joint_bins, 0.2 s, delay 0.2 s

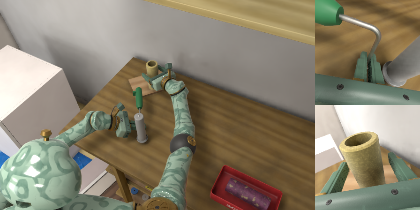R joints 83 23 -41 33 -75 36 -81, 868 -265 888, 86 48 -19, 49 -87 -1, 79. L joints 80 -2 -70 60 -101 48 -53, 610 -199 808, 12 -85 -51, -99 -14 1, 5. Torso joints 173. Base. Camera -103 -260 1778, 65 -1 -76, -8 -99 -6

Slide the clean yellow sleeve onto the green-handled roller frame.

128 128 128 128 128 129 127 185 128 128 128 128 128 128 128 0 128 128 128 128
